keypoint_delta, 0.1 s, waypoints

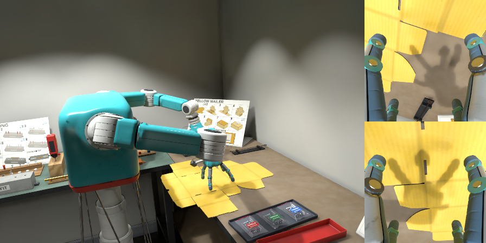R 107 578 1155, 16 98 7, 50 -15 85, 126, tips 0 -73 123, 72 0 123, 0 72 123, -72 0 123. L 59 526 1453, 21 98 -7, -96 22 18, 126, tips 0 73 123, 73 0 123, 0 -73 123, -73 0 123. Base. Camera 1461, -2 26 97, 100 8 0

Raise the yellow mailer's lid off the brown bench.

R469499514472484476453525490t500500500i500500500m500500500r500500500 L491474533464484470470518471t500500500 B500500499
